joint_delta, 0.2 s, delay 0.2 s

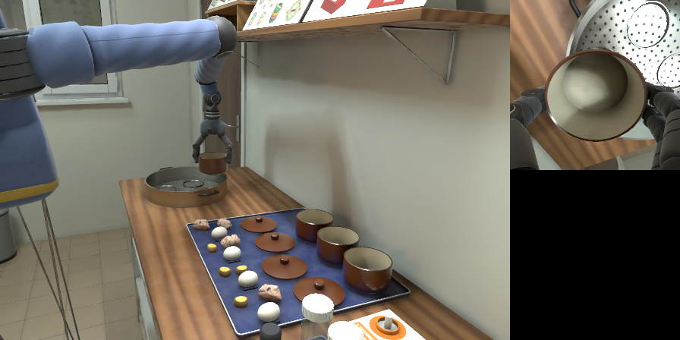R joints 99 2 -114 73 -70 16 30, 858 121 159, -1 0 -100, -66 75 0, 117, tips 0 -70 177, 15 69 178, -15 69 179. Torso joints 788. Base. Camera -81 -1188 599, 64 71 -29, 74 -67 2

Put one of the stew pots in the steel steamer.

R490404506415491520516485t500521501i500481501m500483501 B500500500
